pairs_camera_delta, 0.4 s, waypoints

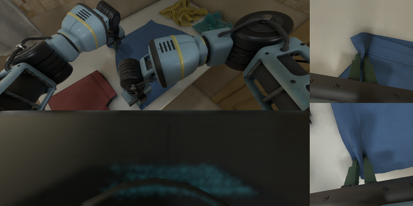R -71 -7 498, -1 36 93, 76 -60 24, 11. L -235 -338 625, -22 10 97, 76 -60 24, 7. Base. Head 0 69. Camera 1256, 0 -36 -93

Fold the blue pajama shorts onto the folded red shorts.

R: position x=+5 y=-2 z=+4 rotation rx=-0.1 ry=+0.1 rz=-0.2 grip=-6 | L: position x=+2 y=-2 z=+4 grip=+1 | base forward=+0 left=+0 turn_left=+0.0 | head pan=+0.0 tilt=-0.1
